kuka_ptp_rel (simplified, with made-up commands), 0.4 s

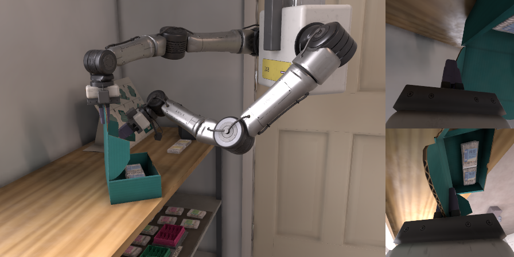R joints 93 -5 -108 39 106 -81 -49, 672 20 228, 1 0 -100, -100 -2 -1, 2. L joints 42 -9 -55 76 -16 -76 58, 619 -114 138, 82 0 -58, 0 100 0, 0. Torso joints 375. Base. Camera 689 1155 483, -24 -94 -26, -97 26 -2

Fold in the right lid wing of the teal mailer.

R: PTP_REL {A1 0.02, A2 0.24, A3 -0.05, A4 0.48, A5 -0.04, A6 0.10, A7 0.22}
R: GRIP(1.5)
L: PTP_REL {A1 -1.17, A2 7.56, A3 2.19, A4 6.80, A5 3.87, A6 0.66, A7 -2.80}
L: GRIP(0.1)
